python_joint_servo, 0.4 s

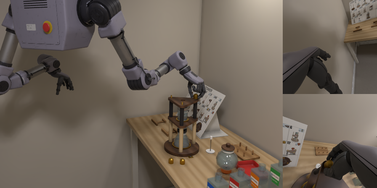R joints 24 9 75 -27 -92 77, 534 -447 302, 1 1 -100, 12 -99 -1, 24, tips 15 27 124, 22 66 125, 5 66 125, -11 40 66, -27 38 59. L joints -27 14 133 7 -68 10, 333 306 291, 0 -1 -100, -100 0 0, 96, tips 15 12 123, 26 -105 124, 5 -106 125, -16 -106 122, -40 -102 103. Torso joints 779. Base. Camera -827 -835 706, 85 45 -27, 47 -88 -1
right.servo_j([0.413, 0.165, 1.315, -0.473, -1.600, 1.351])
right.gripper.move(0.024)
right.move_thumb(0.015, 0.027, 0.124)
right.move_index(0.022, 0.066, 0.125)
right.move_middle(0.005, 0.066, 0.125)
right.move_ring(-0.011, 0.040, 0.066)
right.move_little(-0.027, 0.038, 0.059)
left.servo_j([-0.469, 0.246, 2.316, 0.123, -1.187, 0.176])
left.gripper.move(0.096)
left.move_thumb(0.015, 0.012, 0.123)
left.move_index(0.026, -0.105, 0.124)
left.move_middle(0.005, -0.106, 0.125)
left.move_ring(-0.016, -0.106, 0.122)
left.move_little(-0.040, -0.102, 0.103)
torso.move(0.779)
base.move(0.000, 0.000, 0.000)

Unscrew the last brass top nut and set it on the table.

right.servo_j([0.622, 0.134, 0.976, -0.512, -1.826, 1.861])
right.gripper.move(0.005)
right.move_thumb(0.016, 0.039, 0.122)
right.move_index(0.022, 0.059, 0.124)
right.move_middle(0.005, 0.060, 0.123)
right.move_ring(-0.011, 0.040, 0.064)
right.move_little(-0.027, 0.038, 0.058)
left.servo_j([-0.470, 0.250, 2.317, 0.125, -1.186, 0.179])
